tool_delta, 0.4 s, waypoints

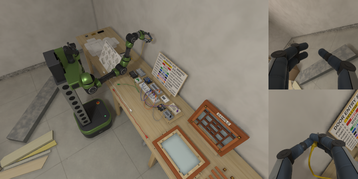R 170 858 1332, 86 48 18, -13 54 -83, 0, tips 0 -8 144, 12 1 144, -12 15 147. L -1014 1272 1709, -96 25 10, 25 72 64, 22, tips 0 20 145, 12 -20 147, -12 -19 147. Base. Camera 1360, 0 79 62, 100 0 0

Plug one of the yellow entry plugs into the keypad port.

R523482484t500506497i500498499m500486494 L521476492500500500499t500499500i500499500m500499500 B500500500
